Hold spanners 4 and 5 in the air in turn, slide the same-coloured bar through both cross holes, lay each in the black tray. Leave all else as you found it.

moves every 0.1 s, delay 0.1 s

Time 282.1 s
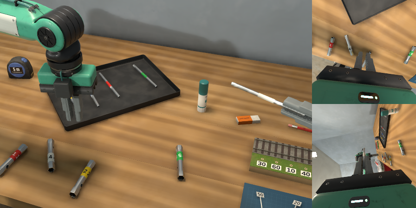C537 R556602379425500566500600500007e527611281 L452633405500600499600500493021e365574438

L473523488501484500500
L472525487500483500500
L475522488500485500500
L482515491500489500500
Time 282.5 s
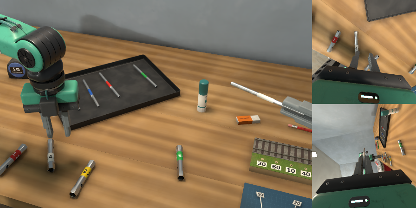C537 R556602379425500566500600500007e527611282 L442642401500600500599500514028e357579438

L489509494500494500500
hold
hold
hold
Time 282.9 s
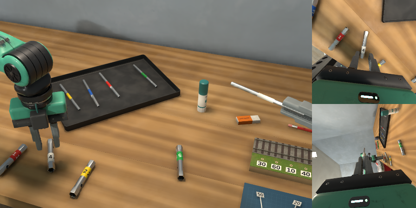C537 R556602379425500566500600500007e527611282 L437647398500600500597500524028e353582438

L499506499e504498500
L498514499500499500500
L498520499
L498523499
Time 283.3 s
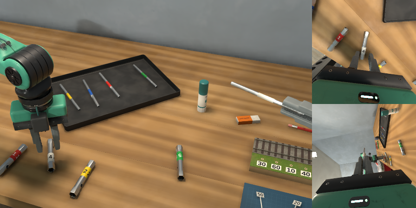C537 R556602379425500566500600500007e527611282 L436650398500600500597500525028e353582438

L499519499
L499512499
L500505499
hold
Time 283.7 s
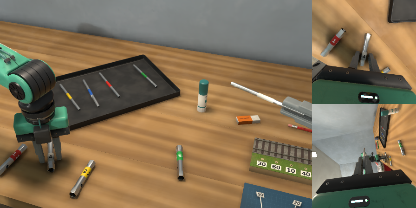C537 R556602379425500566500600500007e527611282 L436658398500600500597500525028e354585438

hold
hold
L500499498500500500472
hold
hold
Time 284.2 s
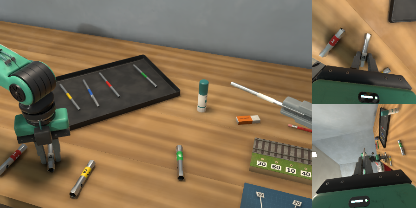C537 R556602379425500566500600500007e527611282 L436659398500600500597500525014e354585438

L499499499
L500495499
L500487499
L504477500501503500500
L509467502500507500500
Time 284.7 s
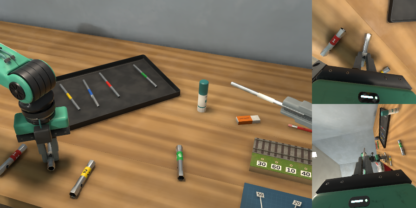C537 R556602379425500566500600500007e527611282 L436657399500600500597500525014e353584438

L518460505500513501500e515482500
L528457509500518501500e524478500
L537458512500521500500e533479499
L542462514500522500500e536482499
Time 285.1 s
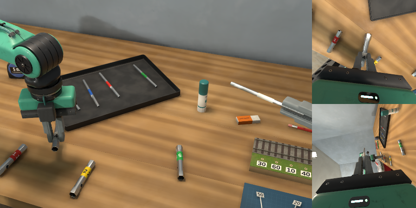C537 R556602379425500566500600500007e527611282 L443641401500600500600500508014e358578438

L544465515500522499500e539483497
L545467515500521499500
R494498501 L546467515501522499500
R488498506 L546467514501522500500
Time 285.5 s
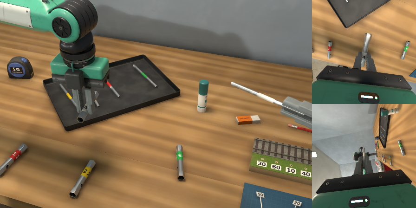C537 R556602379425500566500600500007e527611282 L462627408500600499597500476014e373570437

R478499515 L546467515500522500500e541487491
R469499525 L545467515500522499500e541485488
R459499533 L541469514501519499500
R453499538 L536472512501515499500
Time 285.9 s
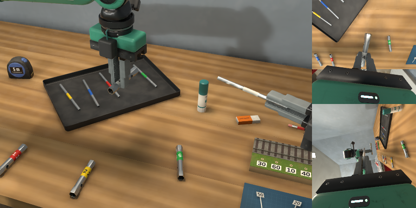C537 R547602388425500566500600500007e525618284 L483611415499600499583500444014e394563432

R454498537 L529478510501509499500
R460498533 L521484507501504499500
R469498525 L512491503
R477499517 L504495500500500500500
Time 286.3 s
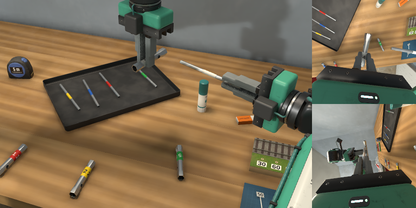C537 R531602401425500566500600500007e521621289 L494604419500600500576500435014e402562429

R486499509 L500498499
hold
hold
hold
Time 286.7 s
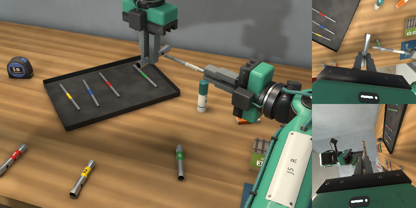C537 R524602407425500566500600500007e518621292 L495603420500600500576500434014e403562429

hold
hold
R500498499
hold
L499499498
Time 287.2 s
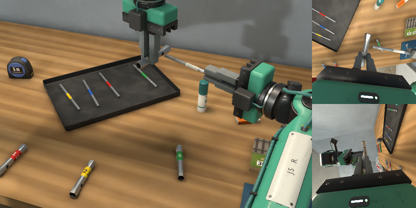C537 R524602407425500566500600500007e518621292 L495603419500600500576500435014e403562429

hold
hold
R499499498
R498500499
R497501501
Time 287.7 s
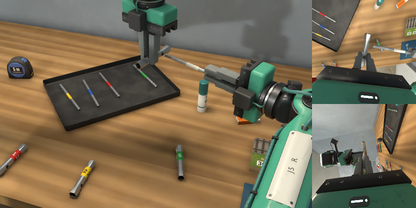C537 R524602407425500566500600500007e518621292 L495603419500600500576500435014e403562429

R496502502501500501500
R496502502
R496501501
R496498501
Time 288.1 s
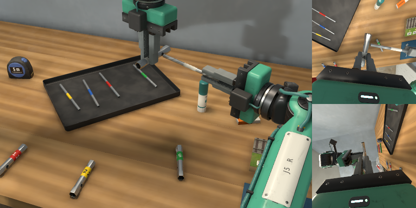C537 R523603409425499566499600501007e517622293 L495603419500600500576500435014e403562429

hold
R498497499
R499496498
R499496499
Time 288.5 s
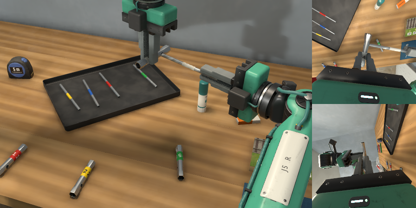C537 R522603409425499566499600501007e517622294 L495603419500600500576500435014e403562429

R499499499
R498501499
R497500500
R496499501500500500500
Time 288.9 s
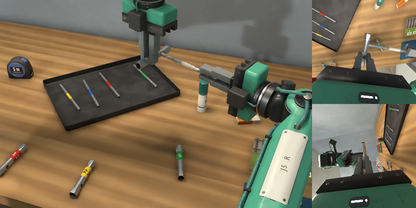C537 R522603409425498566499600501007e517622294 L495603419500600500576500435014e403562429

R495498502
R494498502
R494498502
R495499502
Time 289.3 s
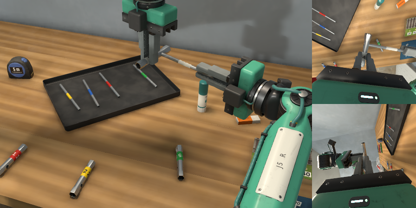C537 R520603411424499566499600501007e516622295 L495603419500600500576500435014e403562429

hold
hold
hold
R497499500
R494499503
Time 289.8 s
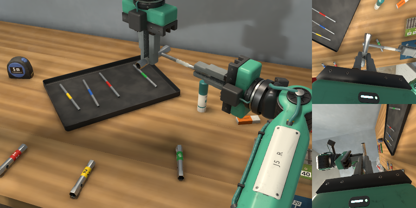C537 R519603412424499565499600501007e515621296 L495603419500600500576500435014e403562429

R489499506
R487499509
R484499511
R482498513
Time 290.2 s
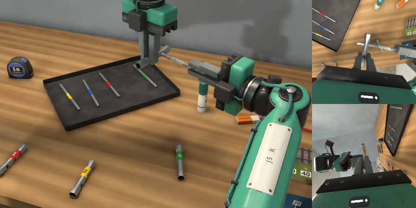C537 R516603415424498565499600501007e514622298 L495603419500600500576500435014e403562429

R483499512
R486499510
R489499507
R493499504
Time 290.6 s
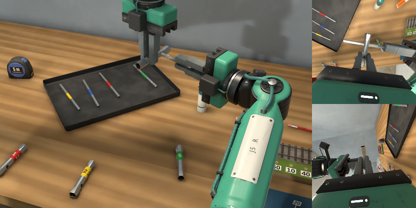C537 R509603420424498565499600501007e511621301 L495603419500600500576500435014e403562429

R496499501
hold
hold
hold
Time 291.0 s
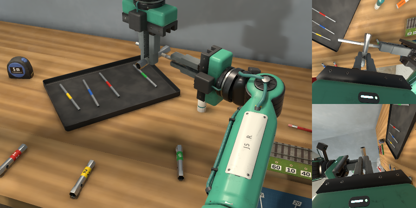C537 R507603422424498565499600501007e510621303 L495603419500600500576500435014e403562429

R499499498500500500529
hold
hold
hold
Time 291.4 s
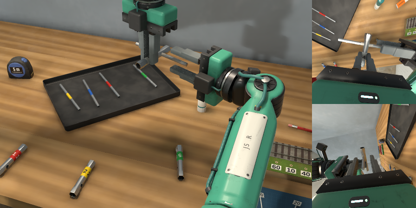C537 R507603422424498565499600501036e510621303 L495603419500600500576500435014e403562429

R503498495
R509498490
R517498482 L498499503
R526499474 L495499510
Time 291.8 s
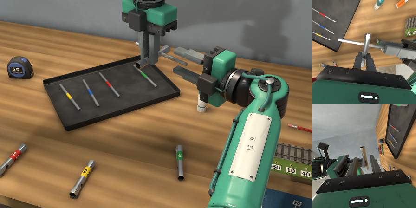C537 R511602419424499565499600501036e512621300 L495603420500600500576500434014e403562429

R535499467 L492502521e494502503
R541499462500500499500 L489508531500498500500
R541498462 L488519538501494500500
R537497466 L488532540501490500500
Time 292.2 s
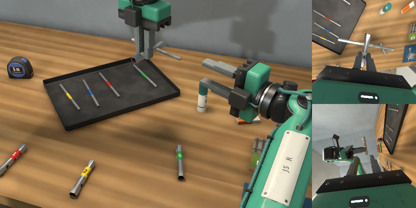C537 R527602405425499566500600501036e519621291 L491607432500600500578500437014e398565431

R529498473499500500500 L490540539501488499500e493519508
R521498479 L490543539500487500500e495521507
R512498486500500499500 L491544536500487500500e499522506
L491546534501487500500e499522505
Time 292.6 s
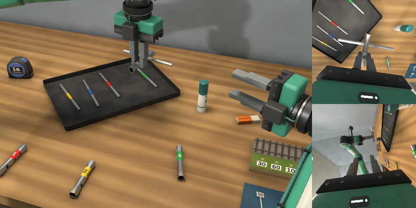C537 R537602397425500566500600500036e522619288 L487623447500600499587500451014e395571434

L492546529501488499500e501521504
L494542523501489499500e503521503
L495534516501492500500e504516501
L497524510501495500500
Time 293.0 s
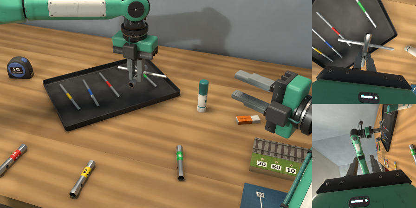C537 R537602396425500566500600500036e522619287 L485642459500600500594500466014e394579436

L498513504
L499505501
L499499499
hold
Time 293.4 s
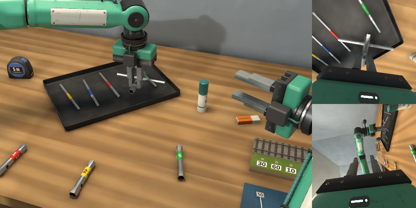C537 R537602396425500566500600500036e522619287 L484648461500600500595500468014e394583436

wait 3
L500498499
hold
hold
L500498498
hold
L500499498
L499505498
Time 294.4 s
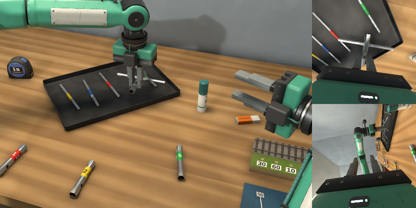C537 R537602396425500566500600500036e522619287 L484648461500600500595500468014e394583436

L499513498
L499519498
L499521498
L499516498
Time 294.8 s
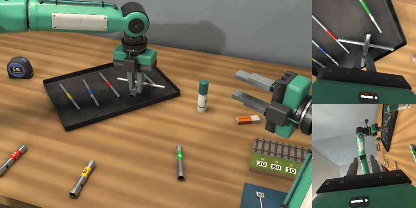C537 R537602396425500566500600500036e522619287 L484653461500600500595500468014e394585437

L499511498
hold
hold
hold
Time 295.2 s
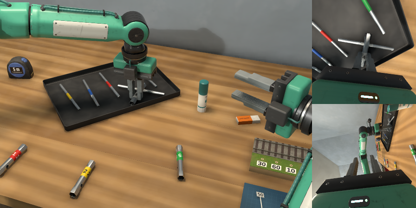C537 R537602396425500566500600500036e522619287 L484658461500600500595500468014e394587437

L500499499
hold
hold
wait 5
L500498499500500500510
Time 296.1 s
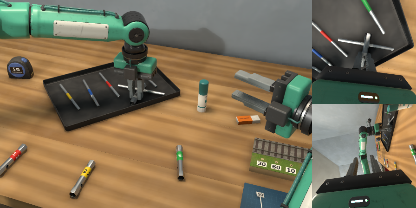C537 R537602396425500566500600500036e522619287 L484658461500600500595500468014e395587437

L500499499500500500508
hold
L499495498
L499490498
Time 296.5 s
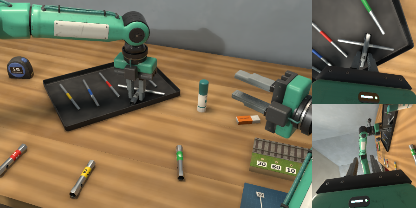C537 R538602396425500566500600500036e522619287 L484658461500600500595500468022e395587437

L499481499501496500500
L500471500501491500500
L502469510503483499500
L505475525504474499500e516491495
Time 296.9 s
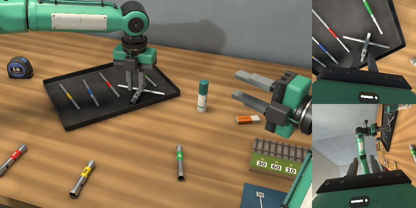C537 R537602396425500566500600500036e522619287 L484649462500600501597500477022e394585437

L507486538505467500500e528496492
L508496544505465501500e537504489
L508502542505468501500e541508486
L507503537505472501500
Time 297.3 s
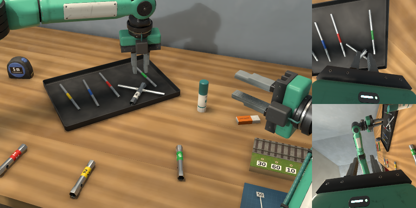C537 R538602396425500566500600500036e522619287 L488646480497600507596501528022e406583433

L505501529504478501500
L503500519503484501500
L501500510502491501500
hold
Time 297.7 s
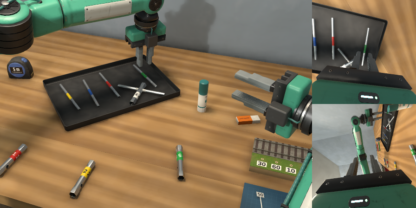C537 R538602396425500566500600500036e522619287 L489646490494599509586501550022e417586428

L498500499501499500500
hold
hold
hold
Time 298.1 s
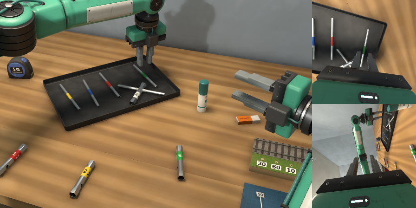C537 R538602396425500566500600500036e522619287 L490647490494599510586500552022e418587427

hold
hold
L498499497
hold
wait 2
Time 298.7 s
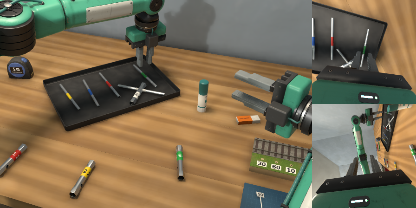C537 R537602396425500566500600500036e522619287 L489647490494599510586500552022e418587427

L499505498501500500500
L499513498501501500500
L499521499501501501500
L500523499
L500519498501500500500
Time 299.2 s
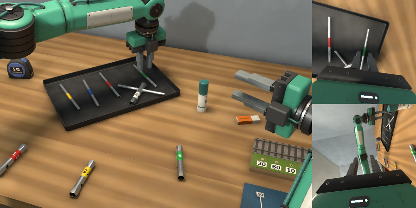C537 R537602396425500566500600500036e522619287 L489652490493599511586500551022e418590427

L499512498
L498505498501500500500
hold
hold
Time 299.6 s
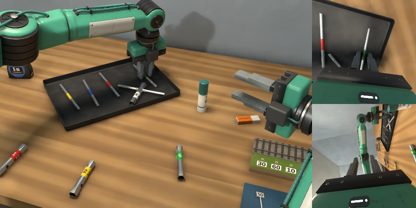C537 R537602396425500566500600500036e522619287 L489659491493599512586500551022e419593427

hold
hold
L499498497500500500478
hold
hold
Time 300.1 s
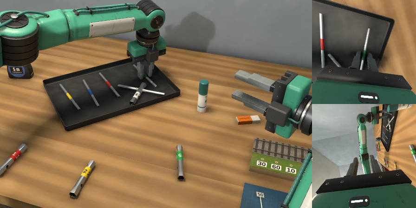C537 R538602396425500566500600500036e522619287 L490659491493599512586500551013e419593427

hold
L499494498500499500500
L499486497500497500500
L500476493501491500500
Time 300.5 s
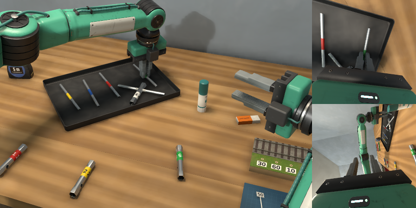C537 R537602396425500566500600500036e522619287 L490658491492599512585500552007e419593427

L501468487501481500500e507483495
L503465481500471500500
L506467475500464500500
L508472470500461500500
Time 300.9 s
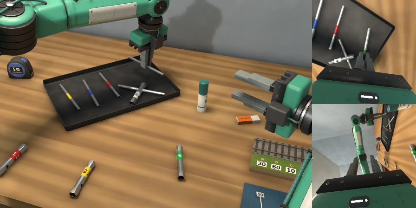C537 R537602396425500566500600500036e522619287 L492644484489599509559500580007e420585426

L508475468500461500500
L508477466500460500500
L509479465500460500500e509489493
L510481464500460500500
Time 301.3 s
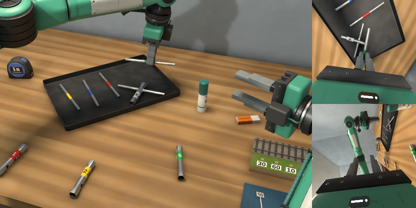C537 R537602396425500566500600500036e522619287 L495635473486599502513500599007e420581425

L511481464500460500500
L511481464500460500500
L511481465500460500500
L511481465500460500500e503490495
